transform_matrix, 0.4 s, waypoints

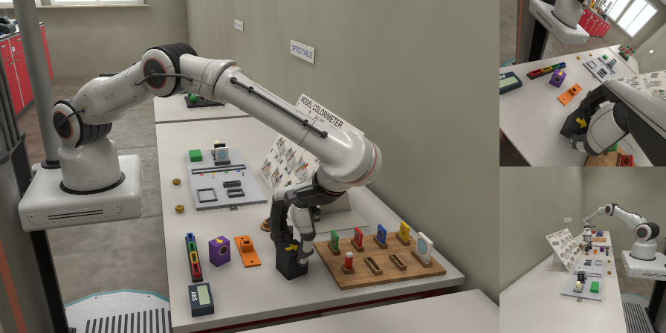R 512 -384 60, 0 0 -100, -26 97 0, 50, tips 21 30 177, 34 101 178, 9 101 178, -14 57 94, -30 56 85. Base. Camera 248 -1117 592, 21 89 -40, 97 -23 -1
matrix: -0.966 -0.259 -0.004 0.512 -0.259 0.966 -0.003 -0.384 0.004 -0.002 -1.000 0.060; gripper: 0.050; thumb: 0.021 0.030 0.177; index: 0.034 0.101 0.178; middle: 0.009 0.101 0.178; ring: -0.014 0.057 0.094; little: -0.030 0.056 0.085
base: 0.000 0.000 0.000

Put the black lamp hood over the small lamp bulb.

gripper: 0.032; thumb: 0.022 0.048 0.172; index: 0.033 0.092 0.176; middle: 0.009 0.093 0.175; ring: -0.014 0.057 0.087; little: -0.029 0.057 0.078
